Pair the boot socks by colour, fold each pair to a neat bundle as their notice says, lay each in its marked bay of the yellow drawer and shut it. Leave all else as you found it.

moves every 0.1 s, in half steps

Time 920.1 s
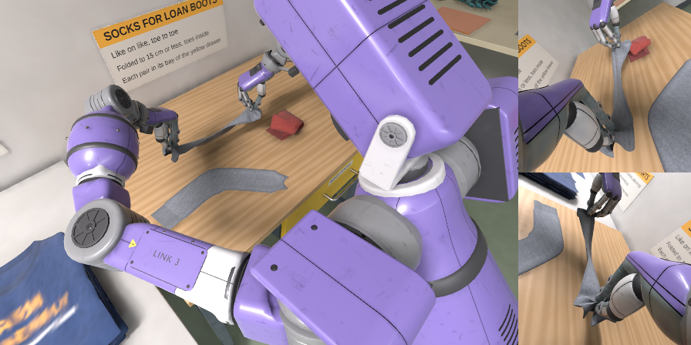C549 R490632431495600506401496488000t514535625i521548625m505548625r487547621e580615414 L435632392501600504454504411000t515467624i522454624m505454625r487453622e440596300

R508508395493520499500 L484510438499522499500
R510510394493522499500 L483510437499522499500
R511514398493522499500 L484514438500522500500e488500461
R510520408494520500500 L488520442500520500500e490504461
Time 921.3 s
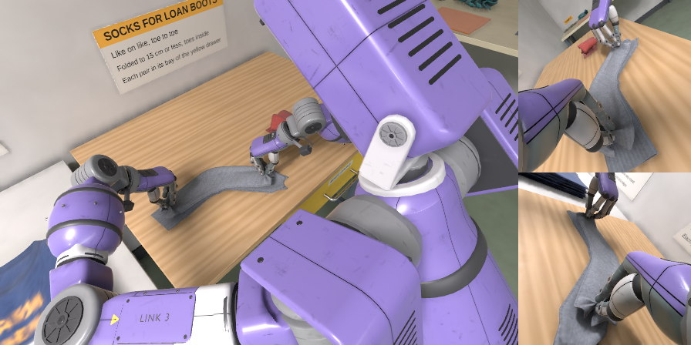C549 R498655385496600500401496511000t514535625i521548625m505548625r487547621e592633403 L435655360502600502434503425000t516467624i522454624m505454625r487453622e438607273

R509524484t502507498i500501500m499504500r499507501 L502524483t500495498i499499500m499496500r500495501
R510510493501500501500t501493500i501515502m499512500r499517502 L495510487t500503500i500487502m499489500r499486501
R510502498500500503500t501484500i500524501m500523502r499524501 L491502492t499509501i500479502m500478501r500476502
R510502498500500503500t501482500m500517500r500517500 L491500492499500501500t499511501i499482501m500483500r500484499
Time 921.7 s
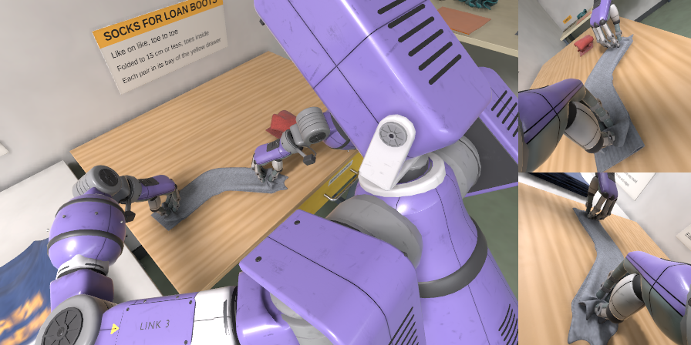C549 R500658383495600501401495511016t515530624i521561627m504561626r486563623e595634402 L435658357502600503434503425012t515470624i522442626m504443625r487439623e438608270

R510500498i500514499m500514500r502508498 L493500493t500507501i499487500m500487501r501490498
R511500497500500503500i500506499m500507499r501506499 L493498490i500495499m500494500
R511500497t500499500 L493482490e496486493
R510500495500500503500r500504500e514492502 L494464492e494478492
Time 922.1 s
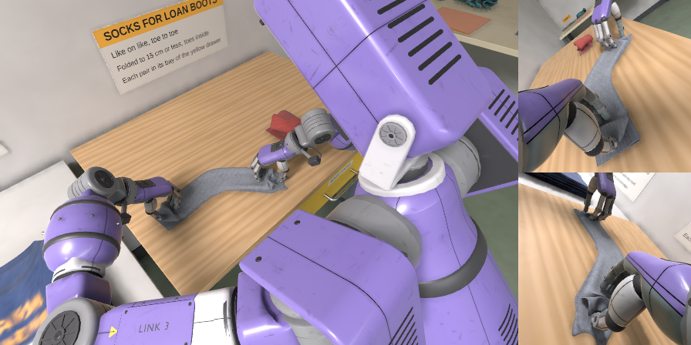C549 R502659382493600501401493511041t515518624i521575625m504575625r487574622e598633401 L433657355502600502434503425032t515477625i521430625m504430625r488429621e438607269

R510500498 L490442490e494474492
R510500498500500503500 L488434489e494472492
L491452492
L498482496
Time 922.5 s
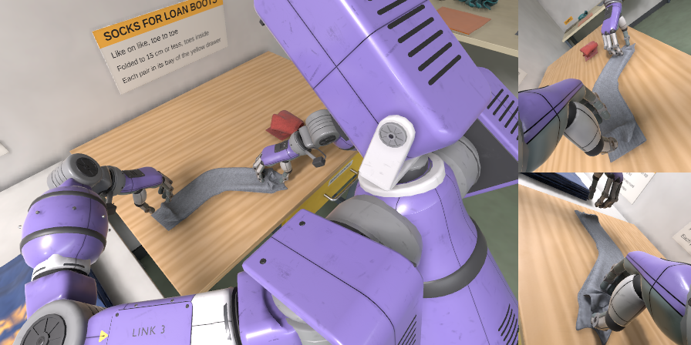C549 R504659381491600501401491511042t515518624i521575625m504575625r488576622e601632402 L431646353501600502434503425032t515477625i521430625m504430625r488429621e437602267

L500498500
hold
hold
hold
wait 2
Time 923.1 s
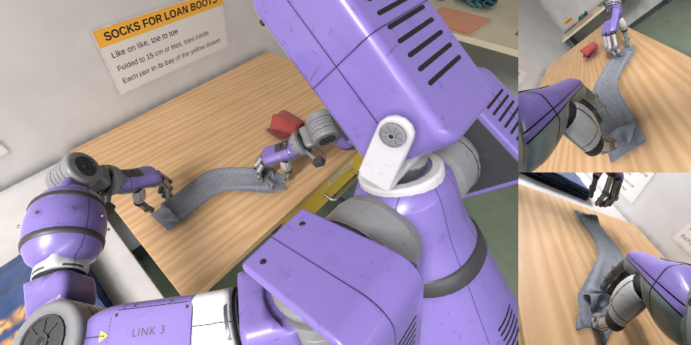C549 R504659382492600501401492511042t515518624i521575625m504575625r488576622e601632402 L431645353502600502434503425032t515477625i521430625m504430625r488429621e437602267

R500510500 L493498493t500503500i500497500m500497500r500497500
R501518499t500503500i500497500m500497500r500497500 L487494485
R500516500t500505500i500495500m500495500r500495500 L484492482
Ri500495500m500495500r500495500 L484492482
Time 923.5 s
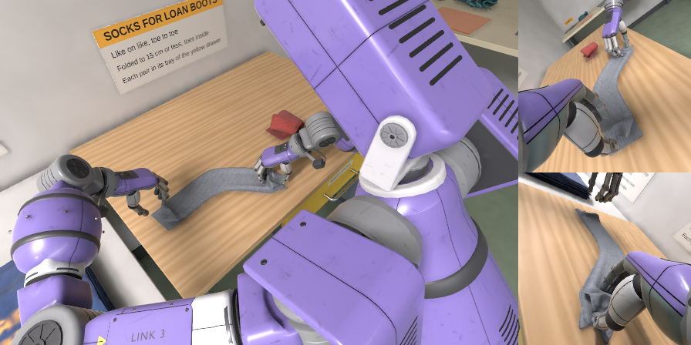C549 R504660381492600501401492511038t515520624i521573625m504573625r488573622e602633401 L429644350502600502434503425037t515479625i521427625m504427625r488426621e437601266

R496510502501500501500i500495500m500495500r500495500 L483494484499500501500
R493510502502500504500t500504500i500495500m500495500r500495500 L483494484
R492510500i500495500m500495500r500495500 L484494485
R493510502499500504500t500504500i500495500m500495500r500495500 L483492484
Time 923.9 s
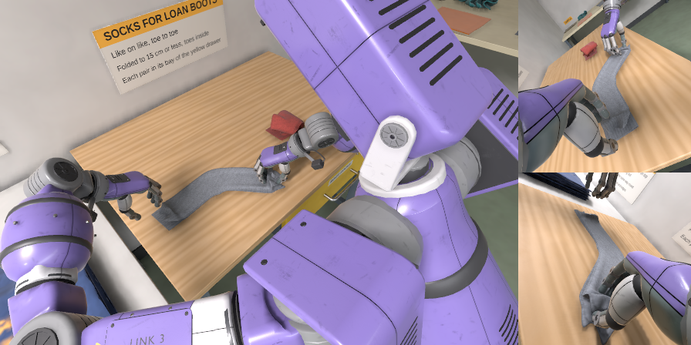C549 R503660382490600501401490511029t514522624i521566625m504566625r488566622e601633401 L425643346501600502434502425038t515480625i521427625m504427625r488426621e437600264

R493510502500500506500t500504500i500495500m500495500r500495500 L483492484
R493510502500500506500t501504500i500495500m500495500r500495500 L483492484
R493510502502500507500t500504500i500494500m500495500r500495500 L484494485497502500500
R493510502502500507500t501504501i500494500m500495500r500495500 L484494485
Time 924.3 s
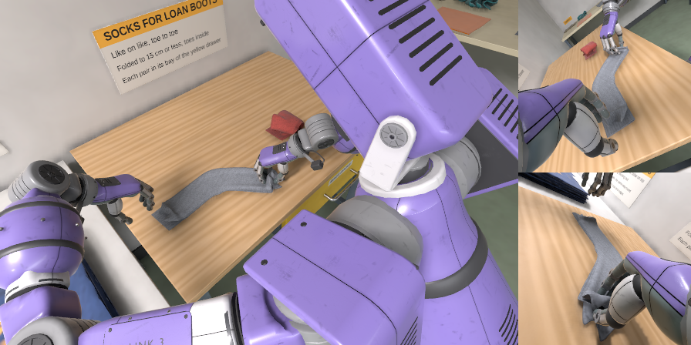C549 R502660382486599502402486511019t515525624i521559626m504560626r488560622e601634400 L422641342501600501434501425038t515480625i521427625m504427625r488426621e437599262

R493510502500500506500t500504501i500494500m500495500r500495500 L483494484
R493510502500500506500t500505501i500494500m500494500r500495500 L483494484
R493512502t500506500i500494500m500494500r500495500 L483494484
R493512502t501507500i500493499m500494500r500495500 L483492484499500501500
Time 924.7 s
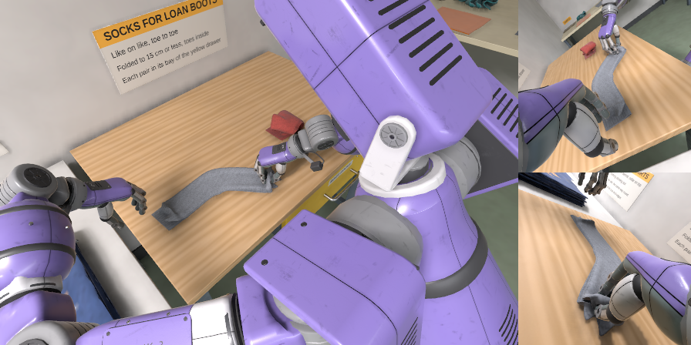C549 R500660382484599502402484511008t514531625i521553626m504554626r488554622e602634400 L419640339501600501433501425038t515480625i521427625m504427625r488426621e437599261

R493512502t501507499i500493498m500494499r500495500 L483492484
R493510502t501506500m500494499r500495500 L484494485
Rt501504499i499497499m500498499r500496500 L484494485
R496506499t501509498i499495498m500497498 L484494485
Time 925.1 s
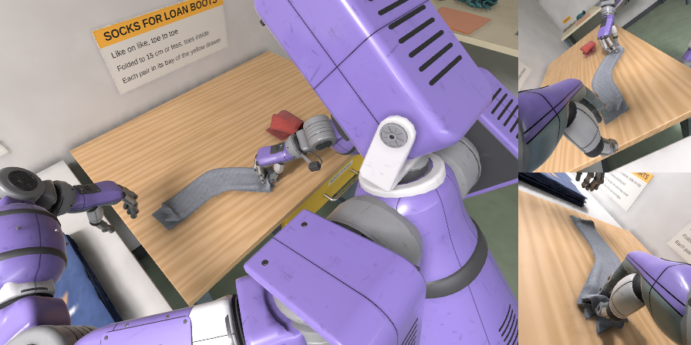C549 R499660382483599502402483511001t515534625i521550626m504550626r487548622e601635400 L415638335500600500433500425038t515480625i521427625m504427625r488426621e437598260

R484478496501496499500t501514496i499491497m501496498 L490496490
R470446491500488497500t502515496m501495498
R456428486500480497500
R447432483501476496500
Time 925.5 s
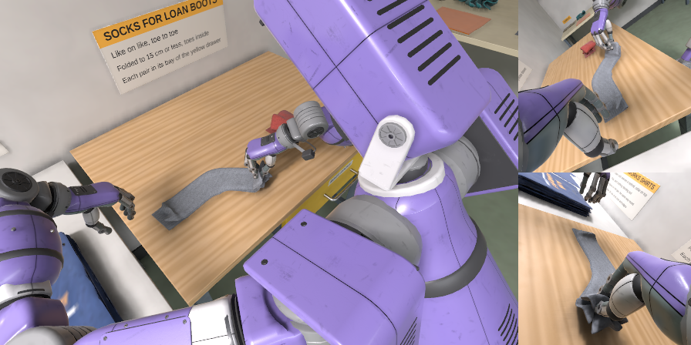C549 R494651380485599501401485503000t515535625i522550626m504550626r487547622e591633403 L414638334500600500433500425038t515480625i521427625m504427625r488426621e437598259

R437442479501470496500i498490496
R430452478501466496500
R426462477501466496500
R424470475503464494500
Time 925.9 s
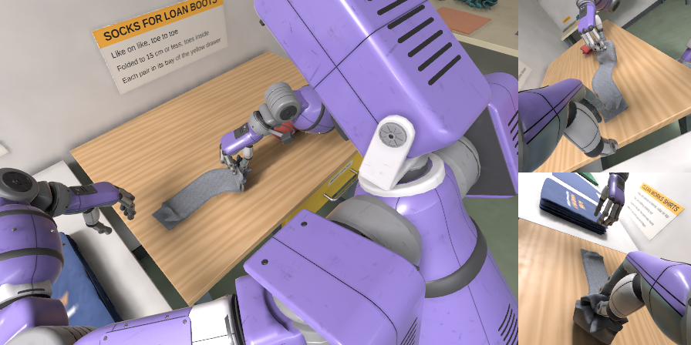C549 R478640375489599499403489477000t515535625i521550626m504550626r487547622e570628406 L414638334500600500433500425038t515480625i521427625m504427625r488426621e437598259

R424482475503464494500
R423490474503464494500
R424498475501466496500
R424506475501466496500
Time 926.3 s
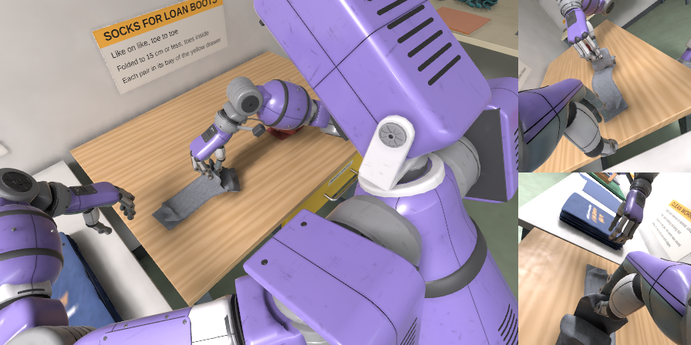C549 R462638369494600499412494452000t515535625i521550626m504550626r487547622e551623403 L415638334500600500433500425038t515480625i521427625m504427625r488426621e437598259

R424516475501466496500
R427526475503468497500
R431540476503468497500
R437552479503470497500
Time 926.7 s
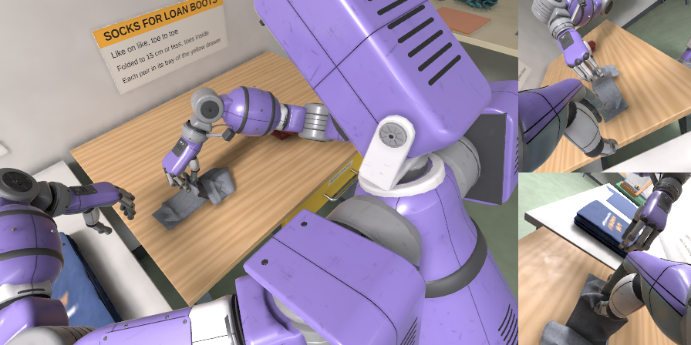C549 R447645363498600499426498432000t516535625i521550626m504550626r487547622e535618395 L415638334500600500433500425038t515480625i521427625m504427625r488426621e437598259

R449564484503476497500
R460568487501484499500i499490496
R476550494501492499500t500509497i499496499m500501499r500505500
R493524499t500499499i500510502m499510500r500510500
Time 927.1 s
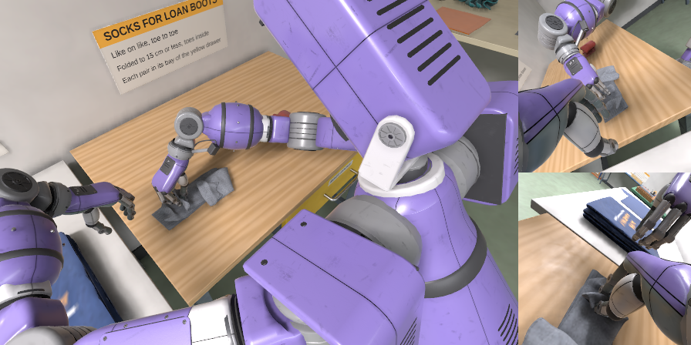C549 R440656361501600500434500425001t516535625i521551626m504551626r487550622e526618386 L414638334500600500433500425038t515480625i521427625m504427625r488426621e437598259

R500506500501500501500t499492499i499515500m500513499r499522502
Rt499490500i500516500m500513499r500516500
Ri500512499m500509500r500508499
Rt500497500i500504499r501502499
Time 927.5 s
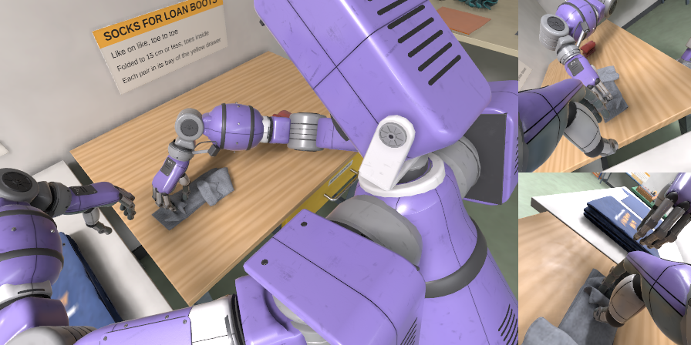C549 R440656361500600500434500425026t515526624i521568626m504566625r487567622e526618386 L414638334500600500433500425038t515480625i521427625m504427625r488426621e437598259

hold
hold
R500480503t500495500i500505500m500506500r500506500
R503454506t500492500i500508500m500508500r500508500 L501500501
R513438515500504500500m500507500 L509500508
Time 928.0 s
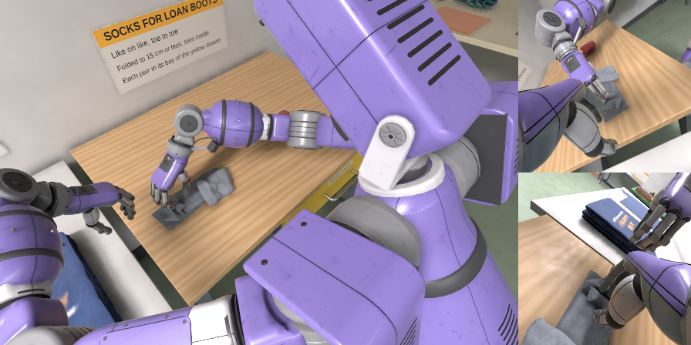C549 R440654362500600500434500425031t515524624i521570625m504570625r488571622e526617387 L414638334500600500434500425038t515480625i521427625m504427625r488426621e437598259

R526440530500510500500 L516500518
R541446550500516500500e541486550 L526500528e497496509
R554452565499520499500 L535500539
R566460576499522499500 L547502550
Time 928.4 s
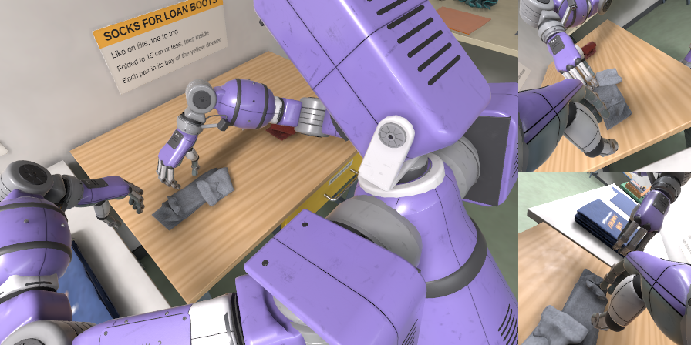C549 R448640371500600500426500433042t515519624i521575625m504575625r488576622e534614396 L419638340500600500434500425038t515480625i521427625m504427625r488426621e437597261

R570470580500524500500 L557504559499500501500
R572480581500526500500 L566506567497500503500
R575486584499526499500 L573508574497500503500
R576492583499526499500 L577510578497500503500e500504555
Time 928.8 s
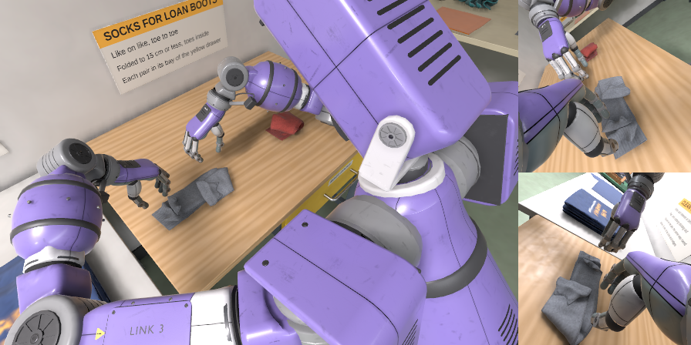C549 R463635389499600500415499447042t515518624i521575625m504575625r488576622e550615406 L433639354499600498434498425038t515480625i521427625m504427625r488426621e436600270

R574492581500526500500 L577510578e502502559
R576494583501526499500 L581510580499500501500e505504568
R576494580500524497500 L580510578497500503500e509506572
R574494581499526499500 L580510581497500503500e514504579
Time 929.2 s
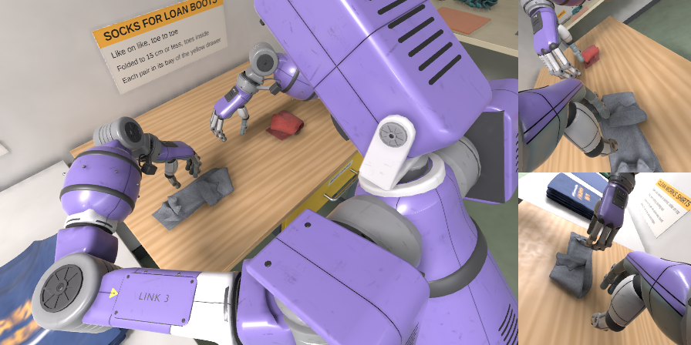C549 R478634406500600500407500464042t515518624i521575625m504575625r488576622e567615412 L449641371497600496434495425038t515480625i521427625m504427625r488426621e437600284

R574494581499526499500 L579510580497500503500
R553496558500518500500 L555508555
R523496525 L525502523501500501500
hold
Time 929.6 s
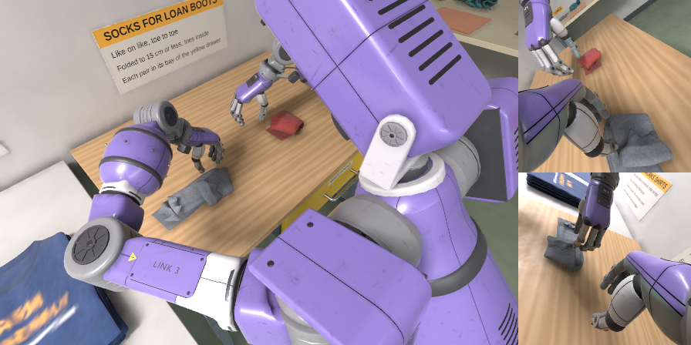C549 R490633418499600500403499477042t515518624i521575625m504575625r488576622e578615414 L461643383495600494434493426038t515480625i521427625m504427625r488426621e440601296

hold
hold
hold
L491514478503512497500t500502500i500498500m500498500r500498500
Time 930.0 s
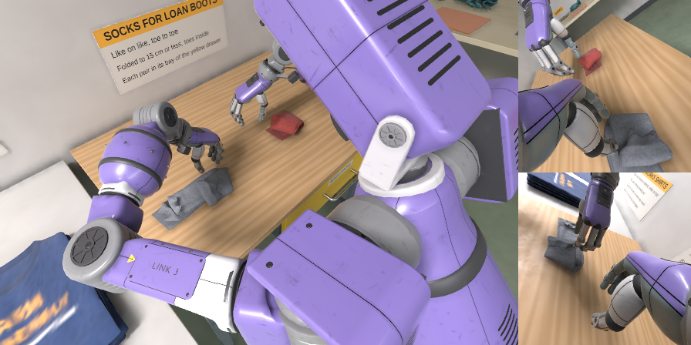C549 R489633418500600500403500477042t515518624i521575625m504575625r488576622e578615414 L460643382495600495434493425038t515480625i521427625m504427625r488426621e440601296

L483528457505522494500
L480536451507526493500
L483534459505526494500
L489536471501518496500
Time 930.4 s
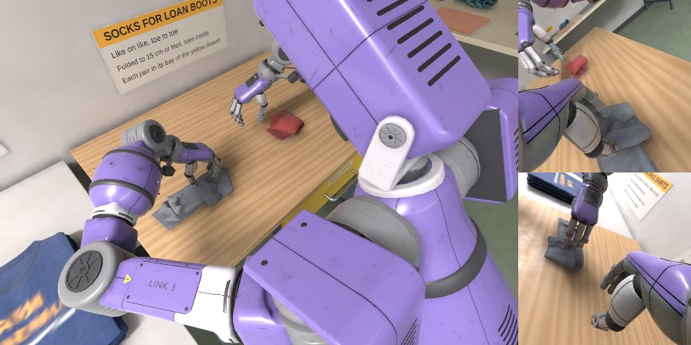C549 R489633418500600500403500477042t515518624i521575625m504575625r488576622e578615414 L457649374499600500422499438041t515481625i521425625m504425625r487424621e439606289

L494534480500508497500
L495534490
L497532497
L500520500
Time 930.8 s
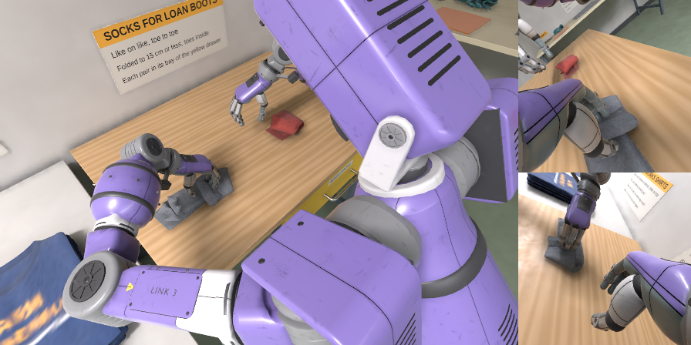C549 R489633418500600500403500477042t515518624i521575625m504575625r488576622e578615414 L456656371500600500420500441042t515481625i521425625m504425625r487424621e439609287

hold
hold
L500500500t500496500i500502500m500503500r500502500
Lt500494500i500504500m500505500r500504500
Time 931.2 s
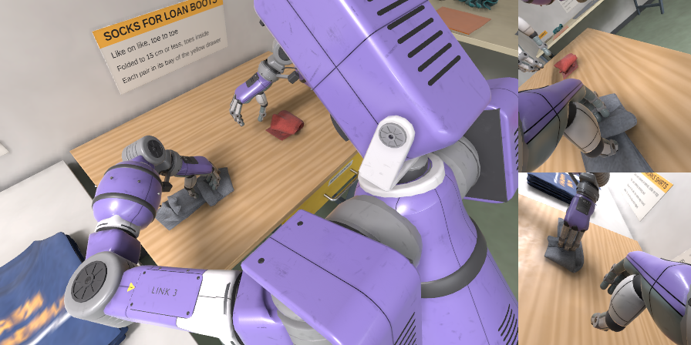C549 R489633418500600500403500477042t515518624i521575625m504575625r488576622e578615414 L456657371500600500420500441040t515481625i521426625m504425625r488424621e440610287

L501500501t500494500i500504500m500505500r500504500
Lt500495500i500504500m500505500r500504500
Lt500495500i500504500m500505500r500504500
Lt500495500i500504500m500505500r500504500
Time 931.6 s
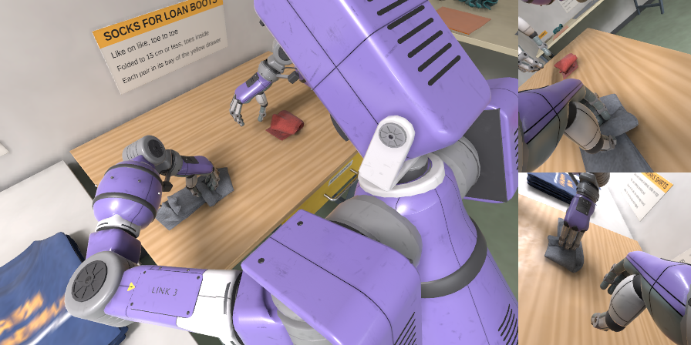C549 R489633418500600500403500477042t515518624i521575625m504575625r488576622e578615414 L456657371500600500420500441026t515473625i521432625m504433625r488430621e440610287

Lt500495500i500504500m500505500r500504500
Lt500495500i500504500m500505500r500504500
Lt500495500i500504500m500505500r500504500
Lt500495500i500504500m500505500r500504500
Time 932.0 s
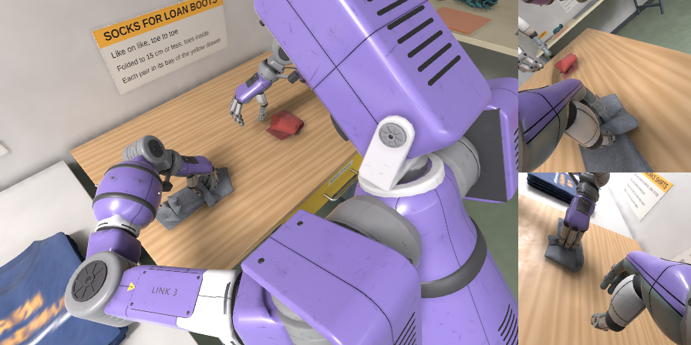C549 R489633418500600500403500477042t515518624i521575625m504575625r488576622e578615414 L456657371500600500420500441014t515467625i521437625m504439625r488435621e440610287

Lt500495500i500505500m500505500r500504500
Lt500495500i500505500m500505500r500504500
Lt500495500i500505500m500506500r500504500
Lt500495500i500505500m500506500r500504500
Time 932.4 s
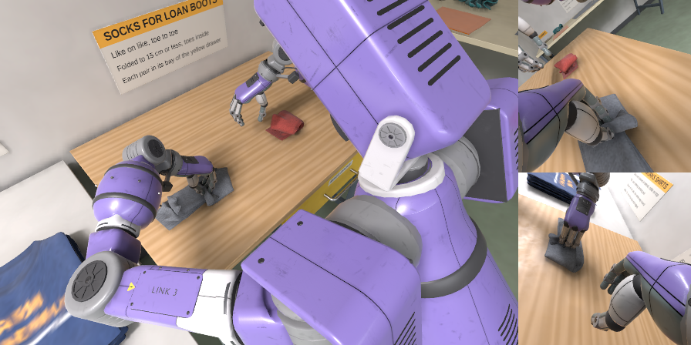C549 R489633418500600500403500477042t515518624i521575625m504575625r488576622e578615414 L456657371500600500420500441003t515462625i521442626m504445626r488441621e440610287

Lt500494500i500505500m500506500r500504500
Lt500492499i500506500m500507499r500504500
Li499507499m500507499r500504500
Lt500496498i499509498r500504500
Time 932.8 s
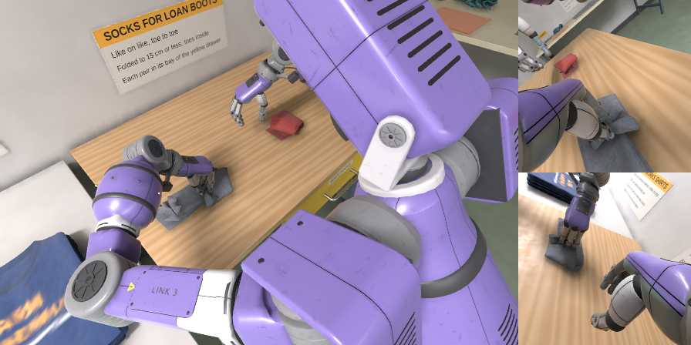C549 R489633418500600500403500477042t515518624i521575625m504575625r488576622e578615414 L456657371500600500420500441001t515463626i521445627m503448627r488446621e440610287

Lt500492498i499505499m501504498r500506500
Lt501486496i499507498m501505497r500507500
Lt501481495i499509497m501506497
Lt501480494i499510496
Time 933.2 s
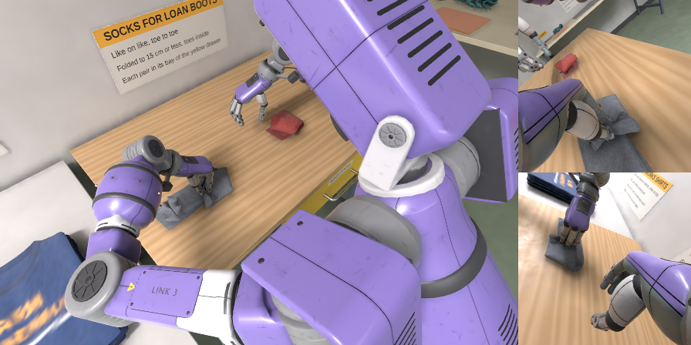C549 R489633418500600500403500477042t515518624i521575625m504575625r488576622e578615414 L456657371500600500420500441000t515463626i521447626m504449627r487452621e440610287

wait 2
Lm501508496
hold
L501500501
hold
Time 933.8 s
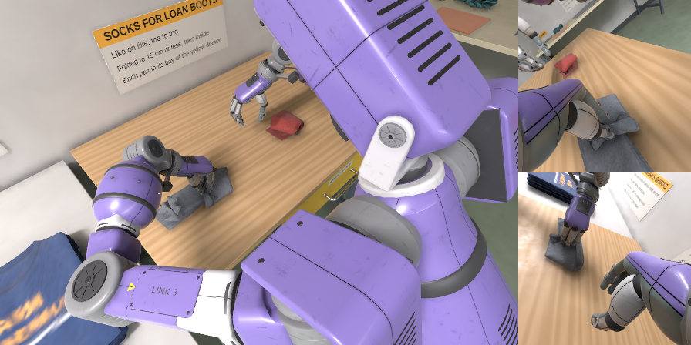C549 R489633418500600500403500477042t515518624i521575625m504575625r488576622e578615414 L456657371500600500420500441000t515462626i520446626m504448627r487453621e440610287

hold
hold
L501500501
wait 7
L499500499
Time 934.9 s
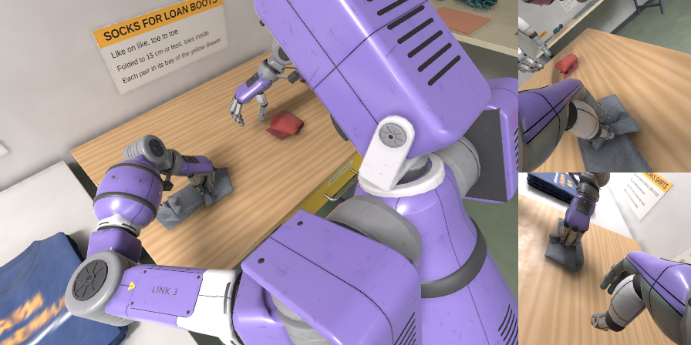C549 R489633418500600500403500477042t515518624i521575625m504575625r488576622e578615414 L457657372500600500420500441000t515462626i520446626m504448627r487453621e440610287

L493492496e497488494
L488482492
L486478492m500508496
L487480490
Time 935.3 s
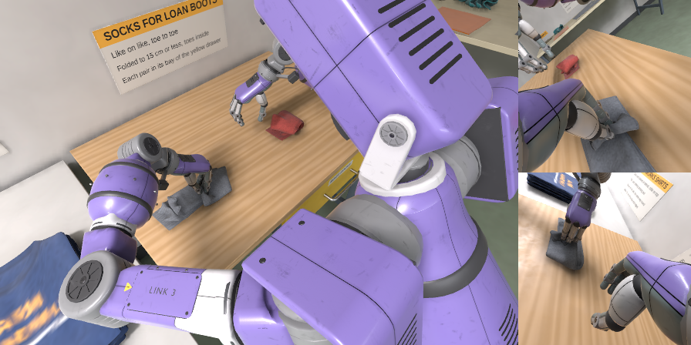C549 R489633418500600500403500477042t515518624i521575625m504575625r488576622e578614414 L455654370500600500420500441000t515462626i520446626m504448627r487453621e439607286

L491486495
hold
hold
hold
L484500496500490500500
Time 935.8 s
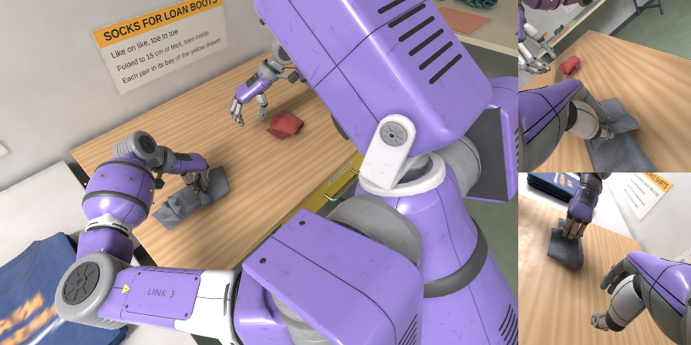C549 R489633418500600500403500477042t515518624i521575625m504575625r488576622e578614414 L454652369500600500420500441000t515462626i520446626m504448627r487453621e439607285

L469502492500482500500
L463504490500478500500
L466508490500480500500
L469510490500482500500
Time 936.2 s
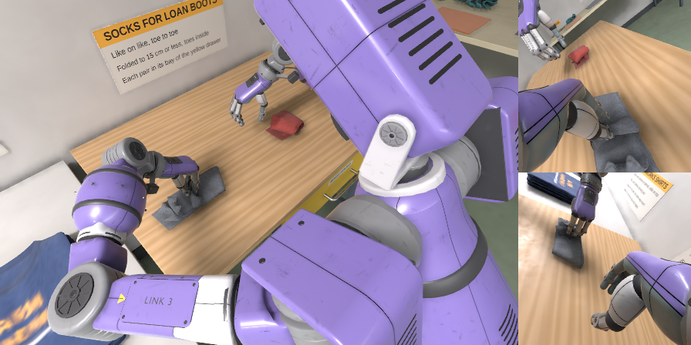C549 R489633418500600500403500477042t515518624i521575625m504575625r488576622e578614414 L447653367500600500429500430000t515462626i520446626m504448627r487453621e438607281

L473510491500486500500
L484510493501492501500t501488496i500505498m500502497r500495501
L494508497t501501498i501492500m500490499r499486501
L500504500500500500500t501511498i500486500m501490497r499483500
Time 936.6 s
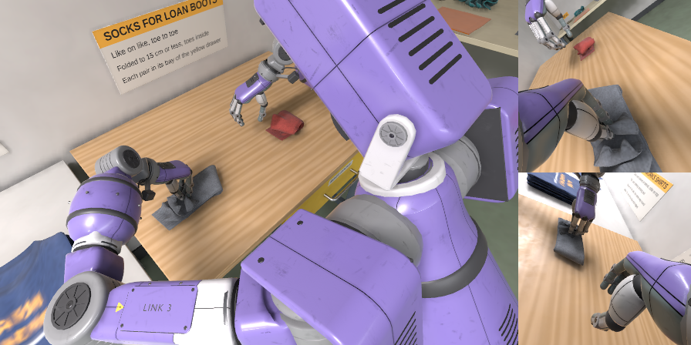C549 R489633418500600500403500477042t515518624i521575625m504575625r488576622e578614414 L443655366500600500434500425002t515462626i521444626m503445626r487447622e438607278

Lt500513499i500487499m501487499r501488500
Li500493499r501491500
Lt500504500
Lm500499500
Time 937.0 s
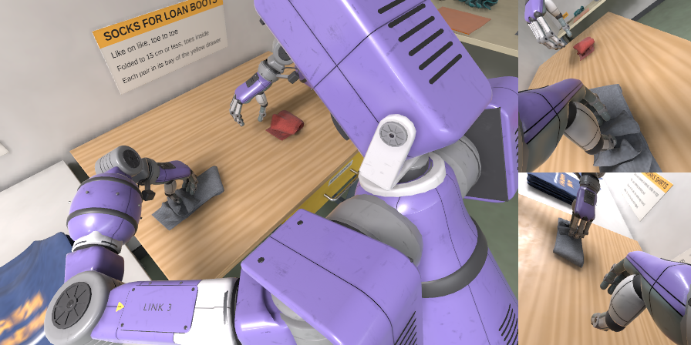C549 R489633418500600500403500477042t515518624i521575625m504575625r488576622e578614414 L443655366500600500434500425026t515474625i521432625m504432625r488433622e438607278

L501496501t500501500i500499500m500499500r500498500
L504480504t500506500i500494500m500494500r500494500
L510462510
L520456519499500501500
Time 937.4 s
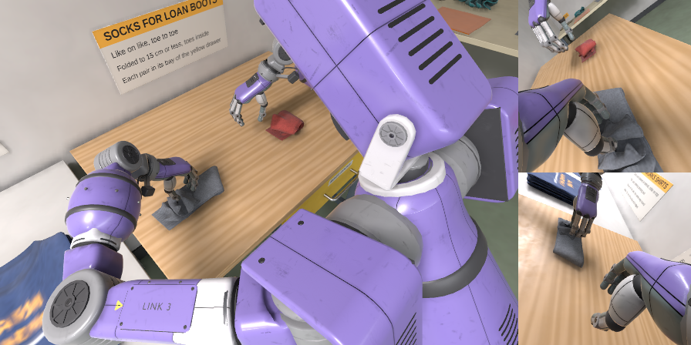C549 R489633418500600500403500477042t515518624i521575625m504575625r488576622e578614414 L444651367500600500434500425036t515478625i521428625m504428625r488427622e438606279

L531462529i500499500e497478527
L542470540496500504500
L551476548495500506500
L558482555495500506500
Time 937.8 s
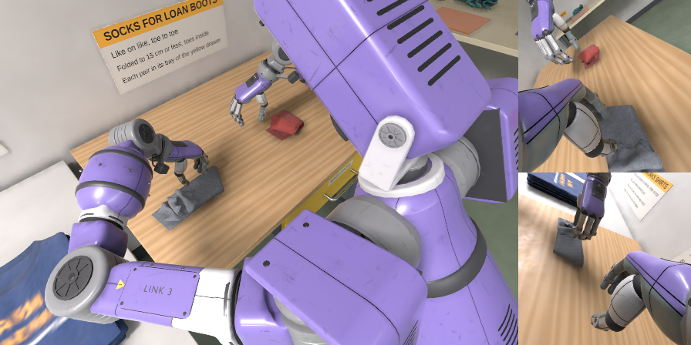C549 R489633418500600500403500477042t515518624i521575625m504575625r488576622e578615414 L452645375497600497434496425038t515480624i521427625m504426625r488426622e438602288

L558486555496500504500
L541492536
hold
L499500499500500500500
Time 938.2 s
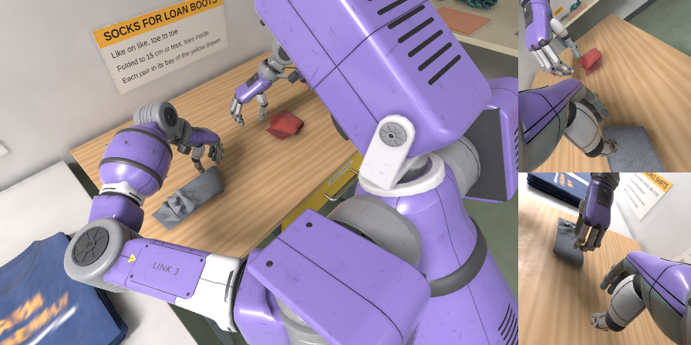C549 R489633418500600500403500477042t515518624i521575625m504575625r488576622e578615414 L460643383495600495434493425038t515480624i521427625m504426625r488426622e440601296

L499500499
L501506501
L504532504
L506560508
